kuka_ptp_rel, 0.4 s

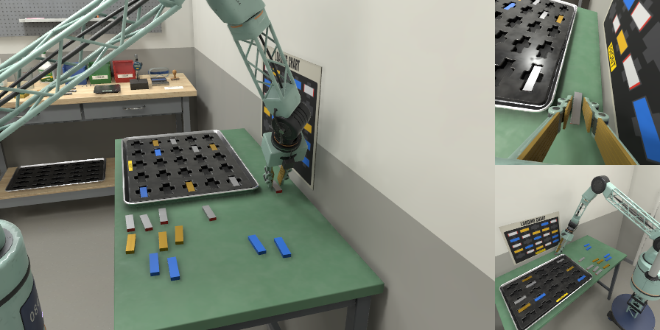R joints -17 54 97 73 33 -138, 841 433 35, 9 57 -81, 99 -1 10, 29. Torso joints 227. Base. Camera 380 -812 651, 26 88 -39, 96 -28 0

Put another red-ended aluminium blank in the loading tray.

PTP_REL {A1 0.07, A2 0.10, A3 -0.09, A4 0.05, A5 0.13, A6 -0.12}
GRIP(9.9)
